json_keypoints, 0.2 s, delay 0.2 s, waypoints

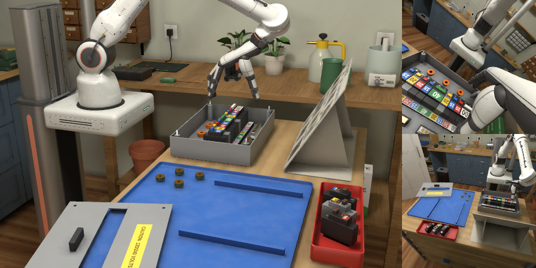R 519 134 141, 0 2 -100, -100 0 0, 136, tips 21 -15 175, 34 148 177, 9 145 179, -14 57 94, -30 55 85. Base. Camera 958 -1366 599, -33 87 -36, 94 35 -2
{"arm": {"points": [518.6, 132.1, 260.9, 596.8, 134.3, 140.9, 440.5, 133.9, 140.9], "thumb": [21.2, -15.4, 175.3], "index": [33.8, 148.2, 177.2], "middle": [8.9, 145.2, 178.7], "ring": [-13.9, 56.9, 94.1], "little": [-30.0, 55.1, 84.7]}, "base": [0.0, 0.0, 0.000]}

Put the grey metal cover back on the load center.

{"arm": {"points": [520.3, 126.0, 261.0, 597.2, 128.2, 141.0, 443.3, 127.8, 141.0], "thumb": [21.2, -10.4, 176.8], "index": [33.8, 141.1, 178.2], "middle": [8.8, 138.8, 178.2], "ring": [-14.0, 57.0, 94.0], "little": [-29.5, 55.1, 84.9]}, "base": [-0.1, -0.3, 0.000]}
